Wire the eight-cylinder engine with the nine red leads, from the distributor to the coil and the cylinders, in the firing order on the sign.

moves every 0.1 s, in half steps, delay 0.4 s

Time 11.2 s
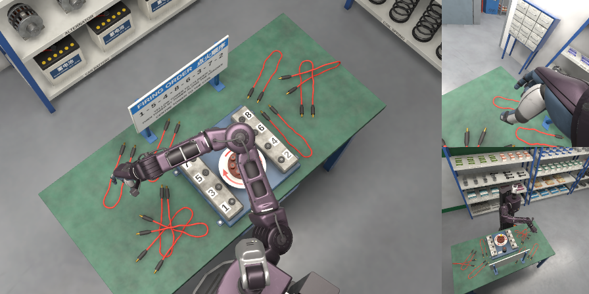C568 R434865367492597478413504549029t513511605i513569605m506536562r492534556l482532550e523815384

R560578598529488479500e534538520
R559586594528488481500t500505499i500495499e533556524
R557592590526488483500t501519495i502482495m500500498r500501498l500500498e532556522
R554596587526488485500t500505499i500494499m499500500r500501500l500499500e530562520
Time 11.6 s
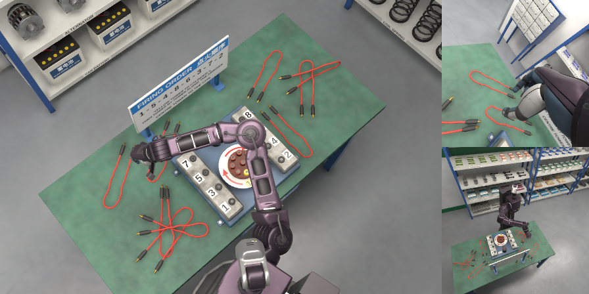C568 R447876388509600498410509543016t513519604i513559605m506536562r492534555l482533549e530820388

R554598585526490485500t499496501i499506501r500500501e526558515
R552600583526490485500m500500501e520568515
R552600583526490487500e519564510
R547600580524488487500
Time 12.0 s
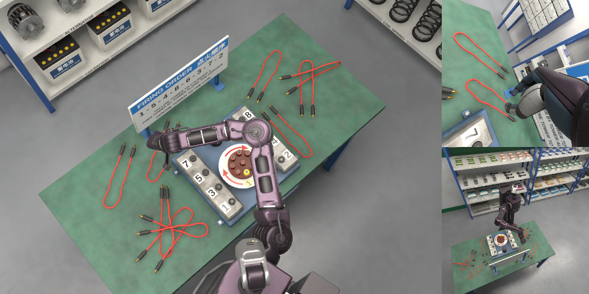C568 R458893407520597516408513537000t514530602i514547603m505537561r492534554l482533549e536830392

R531596572522490489500
R511586562519492490500
R490572545515494494500
R480556532510494497500
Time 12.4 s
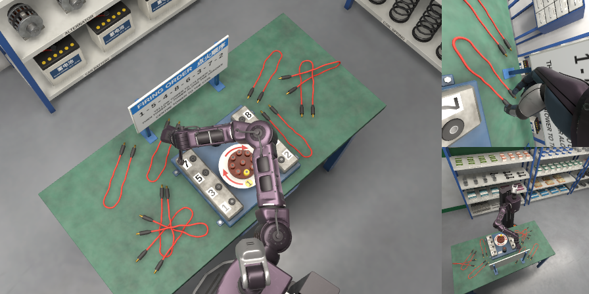C568 R468912424527591533407516533014t512521604i513558605m505537562r492534555l482532550e539842395

R482530514
hold
R498498498
hold
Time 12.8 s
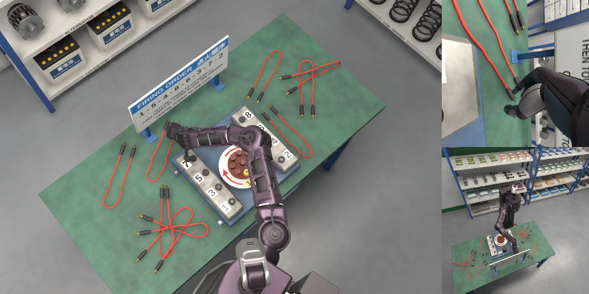C568 R468927434529586543406518530015t512520604i513559605m505537562r492534555l482532550e533850394

hold
R496504514
R494510530
R491516539500498500500
